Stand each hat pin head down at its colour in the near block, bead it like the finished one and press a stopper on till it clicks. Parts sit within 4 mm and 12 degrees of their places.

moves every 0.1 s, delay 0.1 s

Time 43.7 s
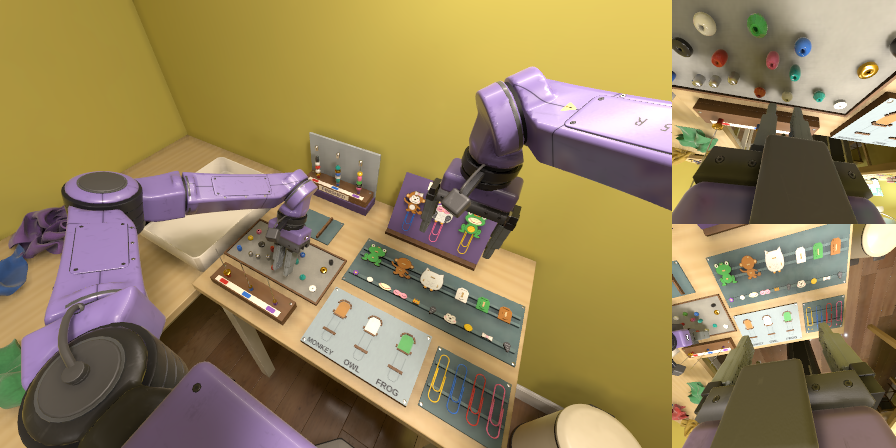C547 R550595328500600500585500448094e581528251 L466658353478591464586500449022e414578328

hold
hold
L500507500
L500513500
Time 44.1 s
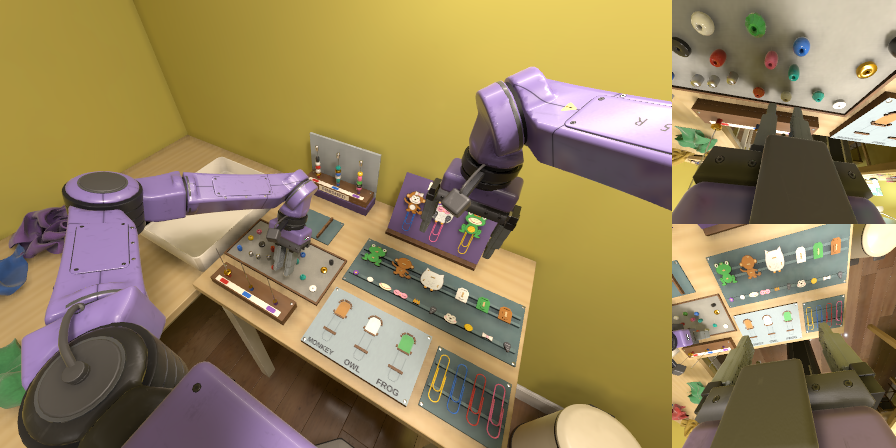C547 R550595328500600500585500448094e581528251 L467658353479591464586500449022e414578328

L500517500e503510501
L500515500e502514500
hold
L500504499500499500500
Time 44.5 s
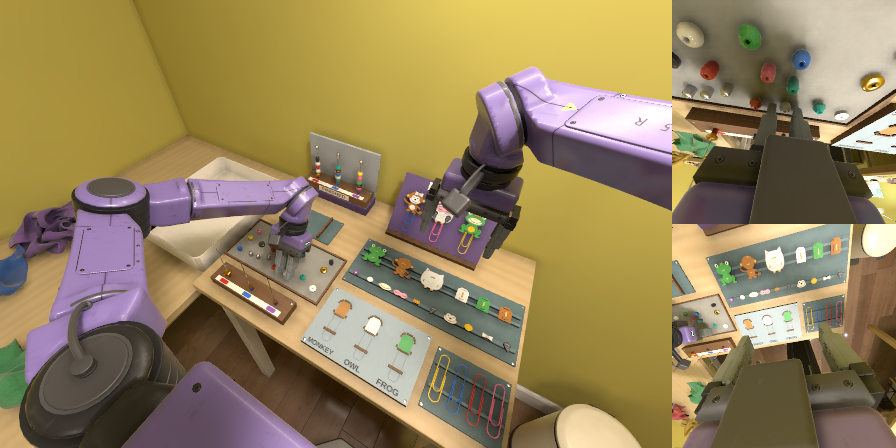C547 R550595328500600500585500448094e581528251 L467664353479591463586500449022e415581329

hold
L500500499
hold
L500500500500500500490
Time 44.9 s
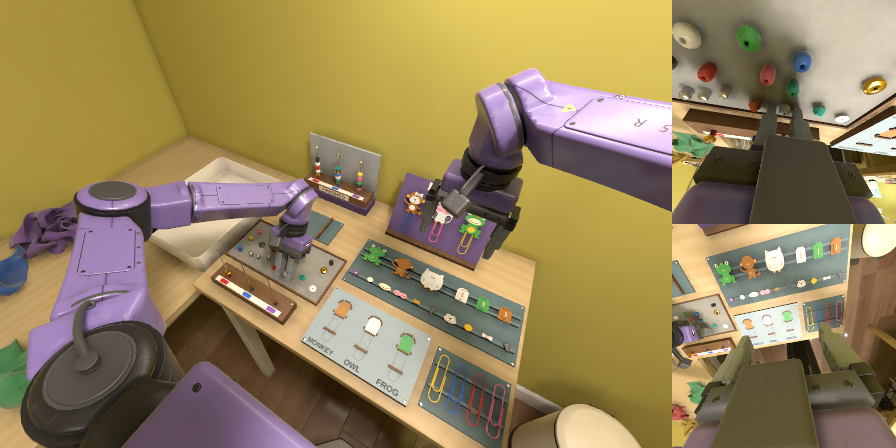C547 R550596328500600500585500448094e581528251 L466664353479591463587500450022e415583328

hold
L499498500500500500495
L496487499
L492474499
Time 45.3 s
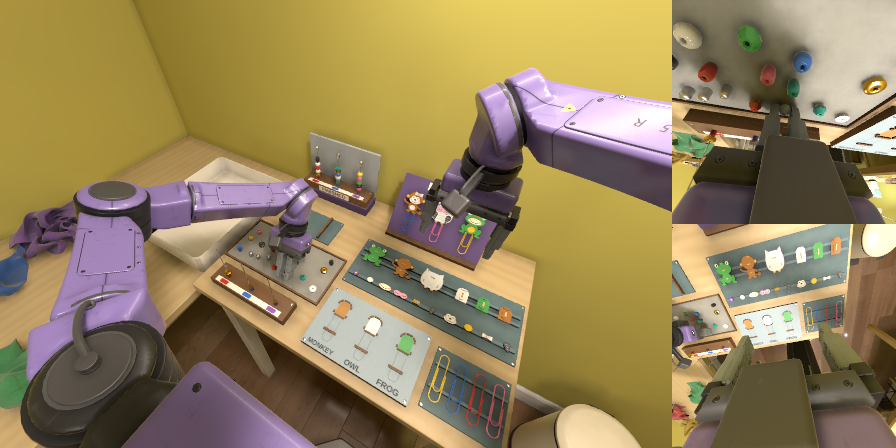C547 R550596328500600500585500448094e581528251 L466664353479591463587500450015e415583328

L488458499
L484447498
L481442498
L476442498
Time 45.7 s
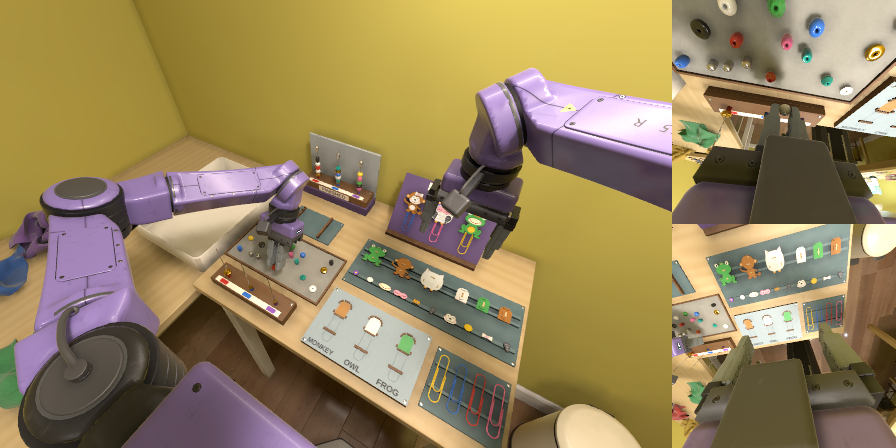C547 R550596328500600500585500448094e581528251 L462649353479591464587500450015e409578325

L468449499
L458457499
L448472499
L445484500
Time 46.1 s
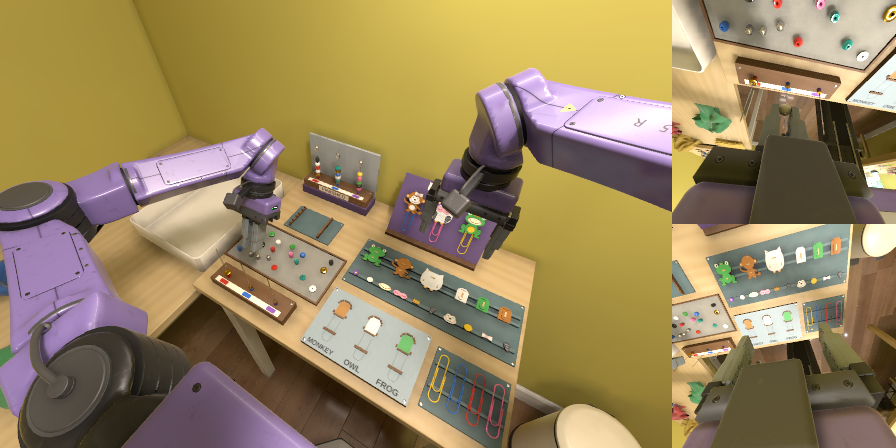C547 R550596328500600500585500448094e581528251 L450632352480591464587500450015e400574318

L451494500
L463499500
L479501500
hold
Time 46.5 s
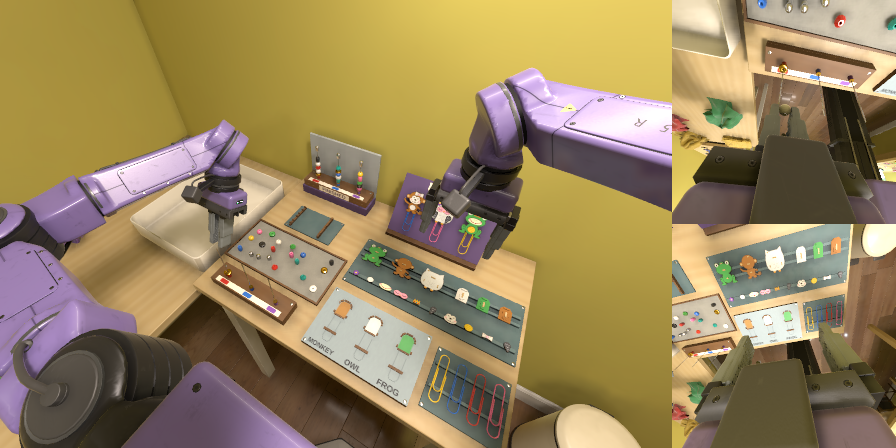C547 R550595328500600500585500448094e582528251 L434629352480591463587499450015e392577308

hold
hold
hold
L497500496
L495500493
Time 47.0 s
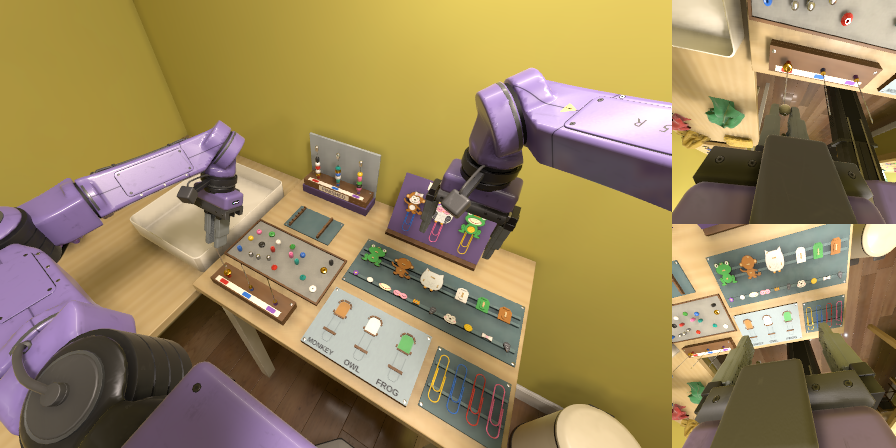C547 R550596328500600500585500448094e581528251 L433629352479591463587500450015e391577307

L494501491
L496501493
L498503496
L499505498
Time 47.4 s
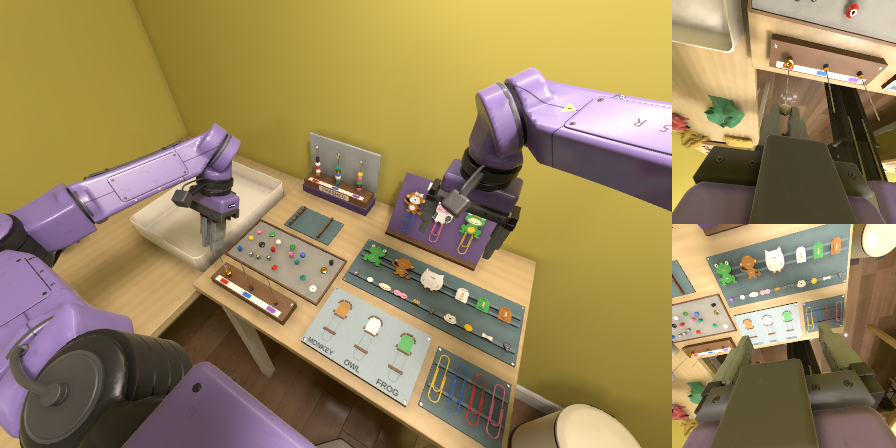C547 R550595328500600500585500448094e581528251 L431630350479591463587500450015e390578305

L500508499
L500512500
L500519500
L500529500
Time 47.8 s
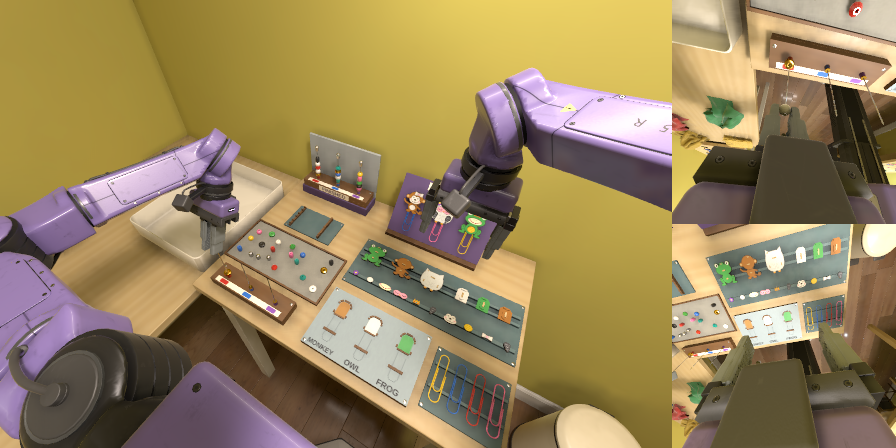C547 R550596328500600500585500448094e581528251 L431632349479591463587500450015e389578304

L500540500
L501548500
L500544500
L500534500
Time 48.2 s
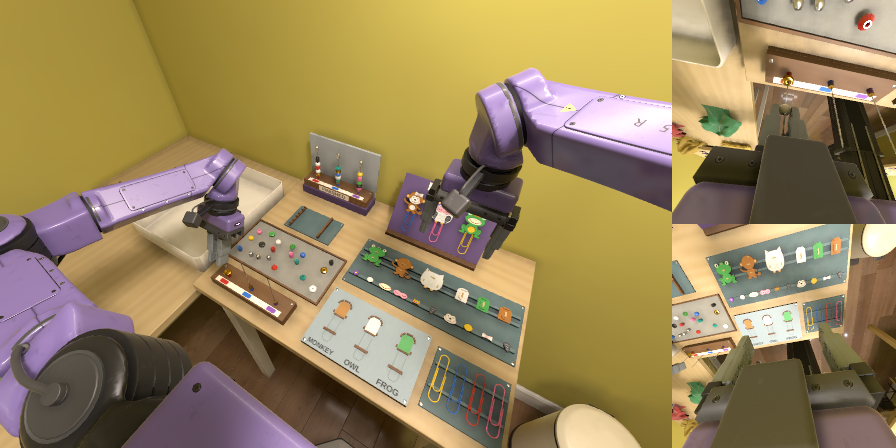C547 R550596328500600500585500448094e581528251 L431645349479590463587500450015e391579306

L500518500
hold
hold
hold
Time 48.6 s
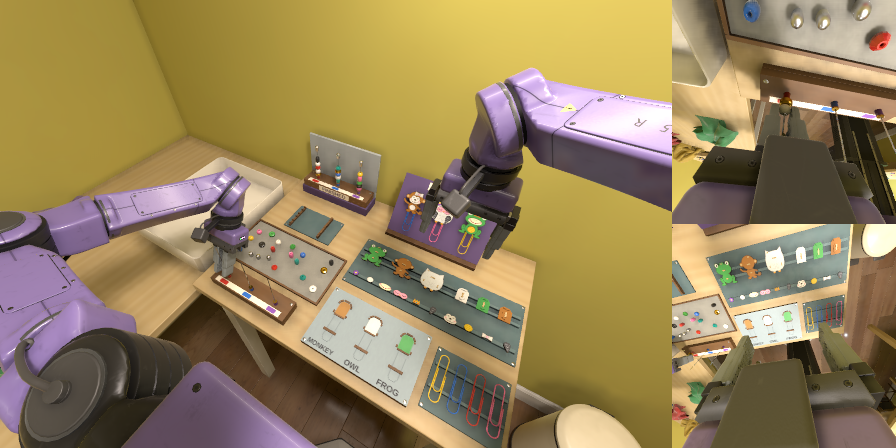C547 R550596328500600500585500448094e581528251 L431654349479591463587500450015e392579308

hold
L500500500500500500510
L500500500500500500508
hold
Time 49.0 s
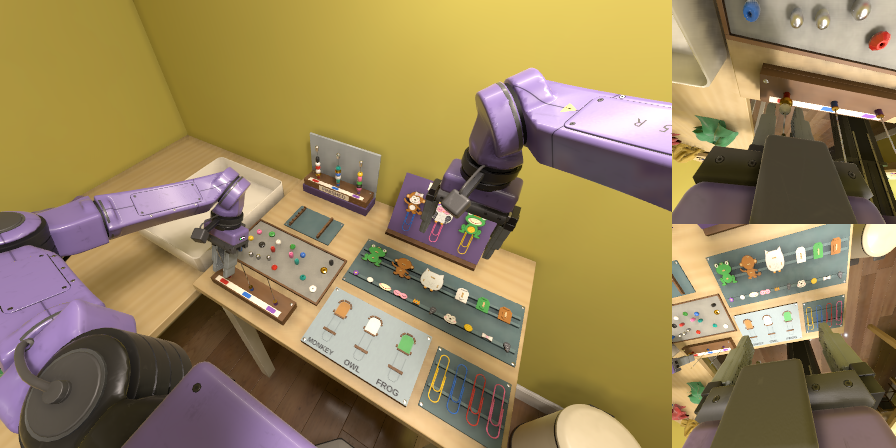C547 R550596328500600500585500448094e581528251 L431654349479591463587500450025e392579307

hold
L501499501
L507498511
L515497521
L528499525
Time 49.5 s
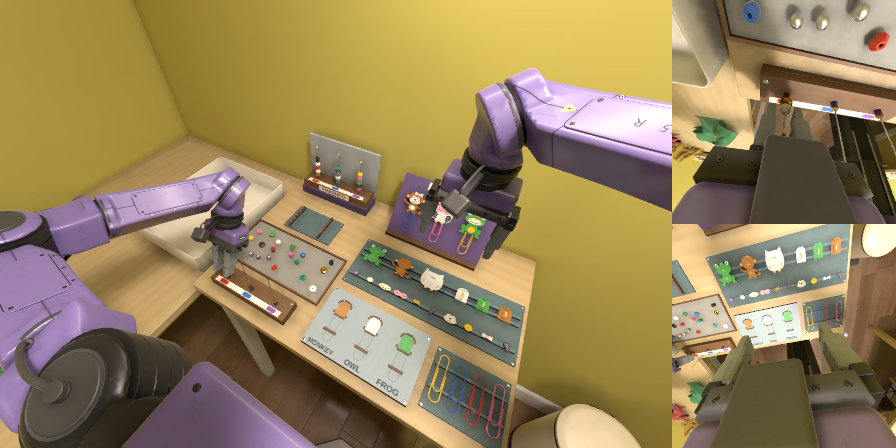C547 R550595328500600500585500448094e581528251 L431654350479591463587500450023e392578308

L540503522e530493534
L550509513e533497533
L554512505e533500530
L547511499e529501524
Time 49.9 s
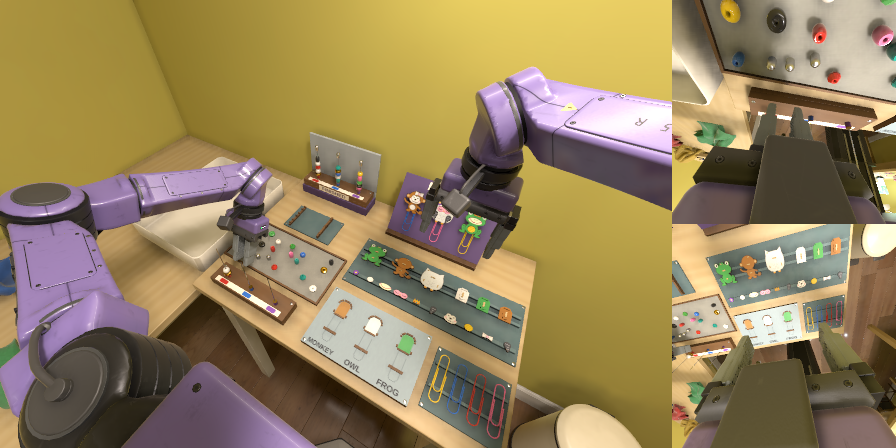C547 R550595328500600500585500448094e581528251 L443654358479590463587500450023e402575320

L536508499e522501517
L520505499e512501509
Le504501504
hold
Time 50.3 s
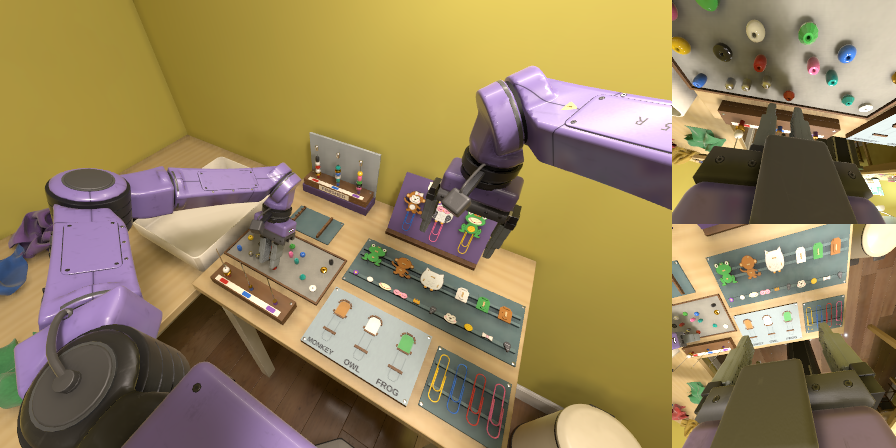C547 R550595328500600500585500448094e581528251 L457658358478590463587500450023e411576327

hold
hold
L500506500
L500513500
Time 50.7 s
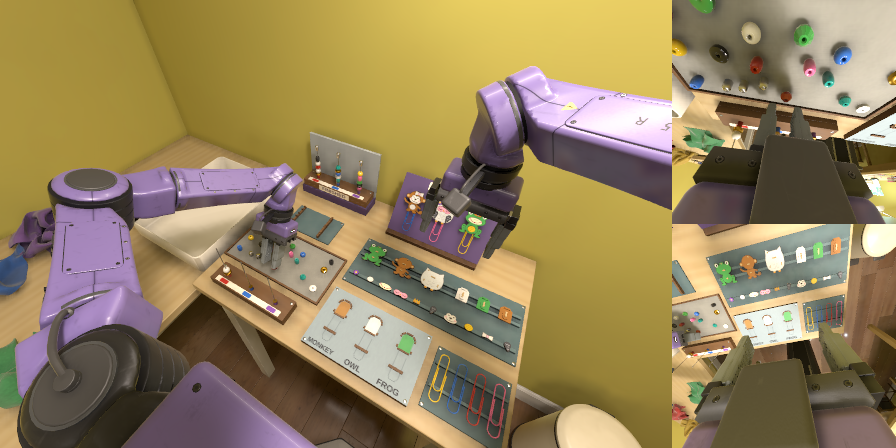C547 R550595328500600500585500448094e581528251 L458658358479591463587500450023e412576327

L500517500
L500516500
hold
L500504499
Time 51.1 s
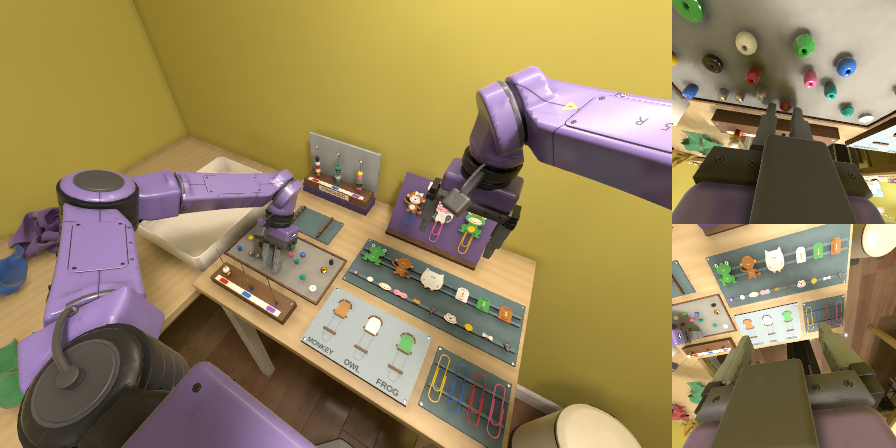C547 R550595328500600500585500448094e581528251 L458663358479591463587500450023e413577328

hold
L500500499500501500490
L500500500
hold
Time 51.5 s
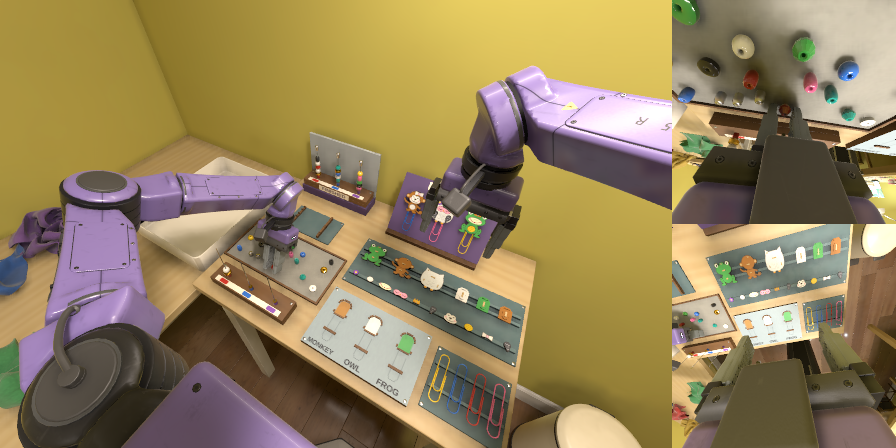C547 R550595328500600500585500448094e581528251 L458664358479591463587500450016e413577328

hold
L500498500500500500495
L498489499
L495478498
L491463497
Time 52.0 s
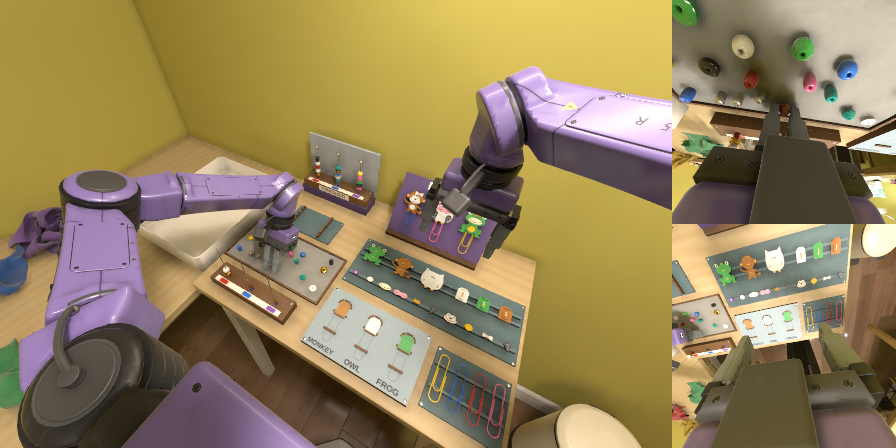C547 R550595328500600500585500448094e581528251 L458663358479591463586500449016e413577328

L489453497
L487446496
L485446495
L478450494
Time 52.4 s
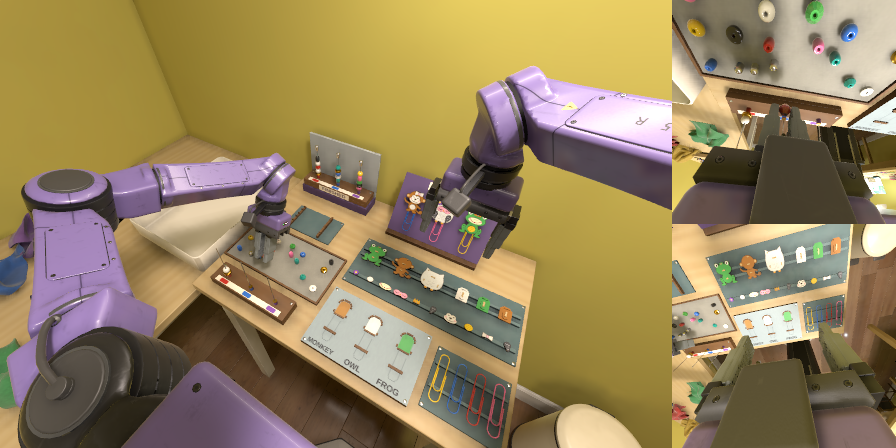C547 R550595328500600500585500448094e581528251 L454648357479591464586500449016e406573323

L470455493
L461466491
L456477490
L461489491
